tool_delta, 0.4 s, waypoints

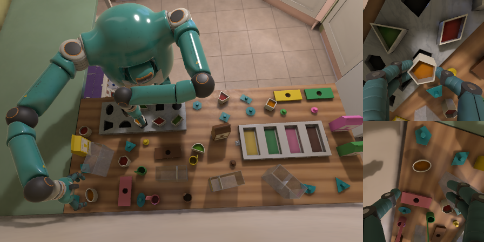R -448 830 24, 1 100 0, -34 0 94, 83, tips 0 -51 145, 12 49 147, -12 49 147. L -258 902 358, 1 100 0, 63 0 -78, 38, tips 0 28 145, 12 -26 146, -12 -28 147. Base. Camera 1841, -5 93 35, 100 6 0

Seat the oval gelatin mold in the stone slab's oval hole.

R525498570501501491501t500501500i500500500m500500500 L500500500500500500485t500489497i500509498m500509498
